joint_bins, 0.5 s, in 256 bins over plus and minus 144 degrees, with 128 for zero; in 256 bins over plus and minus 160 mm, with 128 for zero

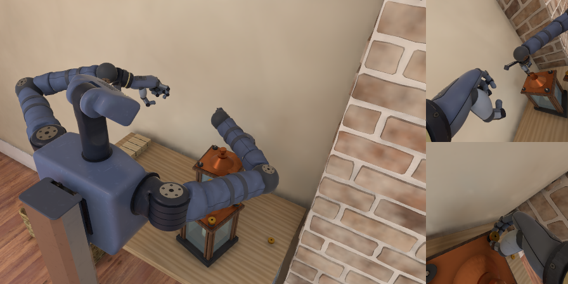R joints 81 31 -80 92 43 -105 101, 619 -199 1075, 4 -4 -100, 66 -75 5, 17, tips 14 31 124, 24 64 125, 6 62 125, -10 43 56, -22 42 51. L joints 98 66 -73 128 83 -46 27, 479 115 1282, 33 -34 -88, -62 63 -47, 18, tips 17 -24 106, 17 -70 108, 6 -44 74, -10 -40 66, -21 -39 60. Torso joints 781. Base. Camera -450 -607 1994, 71 36 -61, 51 -86 7

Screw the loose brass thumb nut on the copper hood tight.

128 131 128 132 128 134 121 62 124 111 133 129 138 131 128 136 131 128 128 128 128 128 128 128 128 128 128 128 128 128 48 128 128 128 128 128 128 128 128 128 128 128 128 128 128 128 128 128 128 128
